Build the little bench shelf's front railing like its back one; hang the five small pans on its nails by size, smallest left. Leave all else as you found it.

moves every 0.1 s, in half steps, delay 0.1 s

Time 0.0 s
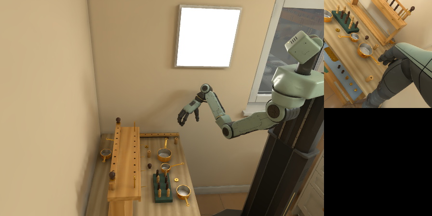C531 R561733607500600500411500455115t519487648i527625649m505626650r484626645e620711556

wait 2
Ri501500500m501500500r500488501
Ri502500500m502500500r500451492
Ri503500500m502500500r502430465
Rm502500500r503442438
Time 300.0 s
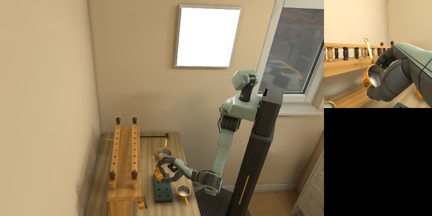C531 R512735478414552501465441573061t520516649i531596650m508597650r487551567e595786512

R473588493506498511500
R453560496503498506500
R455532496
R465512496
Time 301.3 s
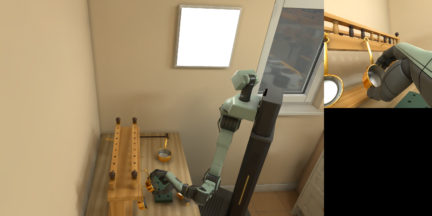C531 R499753477411545502469436570061t520516649i530596650m508597650r487551567e595792524

R484502498
R486502498
R492500499
hold
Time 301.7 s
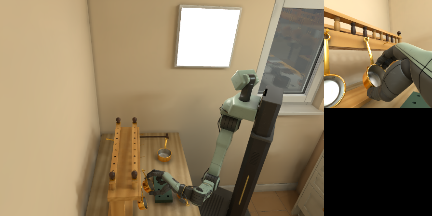C531 R496754477411546502469436570061t520516649i530596650m508597650r487551567e594792523

hold
hold
hold
R500502500
R500504502t503528495i499486498m500486497
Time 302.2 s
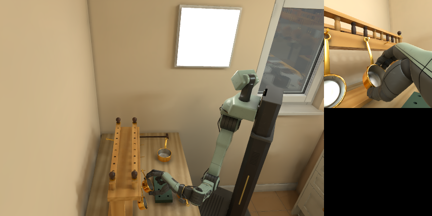C531 R495754477411545502469436570061t520516649i530596650m508597650r487551567e594792523

R500504502t501510499i500495499m500495499
R500502500t500499500i500501500m500501500
R500502500
Ri500501500m500501500
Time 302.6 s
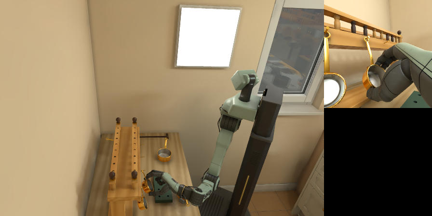C531 R495755477411545502469436570065t520514649i531597650m508598650r487551567e594792523

Rt500501500i500501500m500501500
Rt500498500i500503500m500503500
Rt500493500i499507500m500507500r500499503
Rt500491500i500509500m500509500r500499506
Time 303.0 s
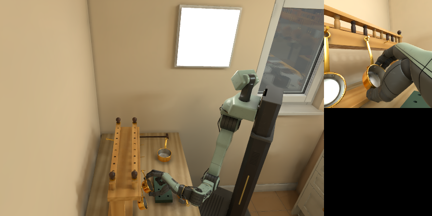C531 R495755477411545502469436570068t520512649i531600650m508601650r487551567e594792524

Rt500494500i500506500m500506500r500499507
Ri500502500m500502500r500499507
Ri500499500m500499500r500499506
Rt500501500r500499504
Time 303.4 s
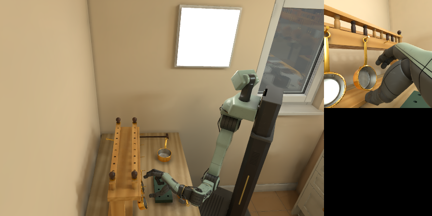C531 R495755477411545502469436570083t520505649i531607650m508608650r487550575e594792524

hold
Rr500499501
hold
hold
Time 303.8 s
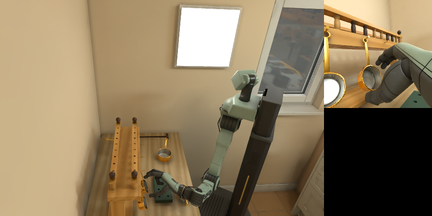C531 R495755477411545502469436570081t520506649i531606650m508607650r487548579e594792524

hold
hold
hold
hold
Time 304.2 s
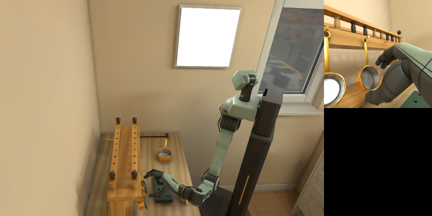C531 R495755477411545502469436570081t520506649i531606650m508607650r487548579e594792524

hold
hold
hold
hold
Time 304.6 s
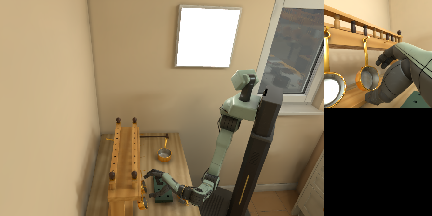C531 R495755477411545502469436570081t520506649i531606650m508607650r487548579e594792524

hold
hold
hold
hold
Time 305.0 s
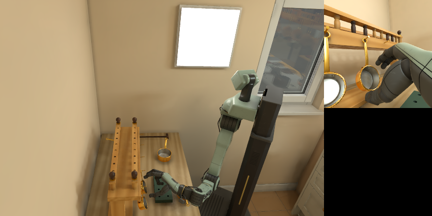C531 R495755477411545502469436570081t520506649i531606650m508607650r487548579e594792524

R512494500
R524486499
R534482500
R538482499
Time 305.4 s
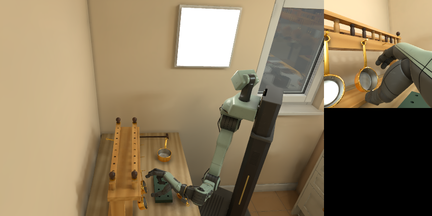C531 R498753477411545502469436570081t520506649i531606650m508607650r487548579e595792523

R532484500
R524488499
R512494500
hold
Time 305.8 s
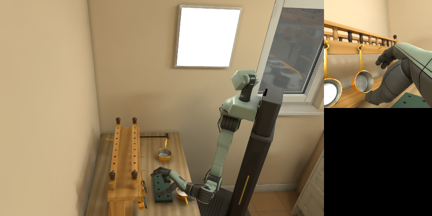C531 R505750477411545502469436570081t520506649i531606650m508607650r487548579e597793523

hold
hold
R500494500e500490500
R500482500e500480500
R500472500e500470500
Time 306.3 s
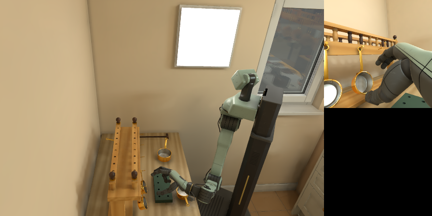C531 R505749477411545502469436570081t520506649i531606650m508607650r487548579e598792523

R500462500e500462500
R500452500e500456498
R500446500e497454494
R500452500e499458496
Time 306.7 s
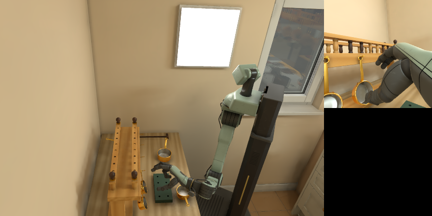C531 R505739476411545502469436570081t520506649i531606650m508607650r487548579e597784522

R500460502e500460500
R500460502e500460500
R500462500e500460500
R500462500e500460500
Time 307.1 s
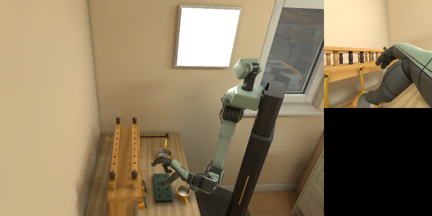C531 R505731477411545502469436570081t520506649i531606650m508607650r487548579e597775522

R500460500e500460500
R500458500e500460500
R500460500e500460500
R500462500e500460500
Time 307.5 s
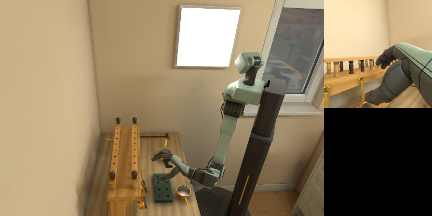C531 R505721477411545502469436570081t520506649i531606650m508607650r487548579e597766522

R500462500e500460500
R500460500e500460500
R502460500e500460500
R502462502e500460500
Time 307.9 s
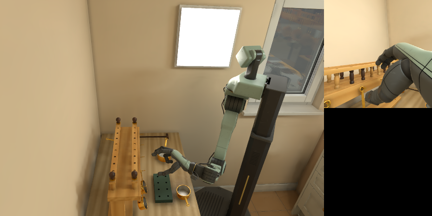C531 R505712476411545502469436570081t520506649i531606650m508607650r487548579e597757522

R500468502e502462504
R500478500e503470506
hold
R500498500
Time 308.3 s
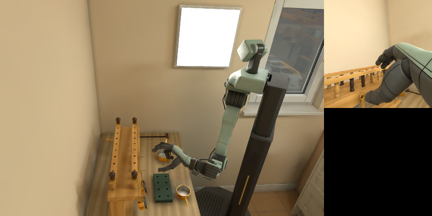C531 R505706477411545502469436570081t520506649i531606650m508607650r487548579e598749523

hold
hold
hold
R506502503504494498500t500496500i500504500m500503500
R513506506509486493500t500493500i500507500m500506500
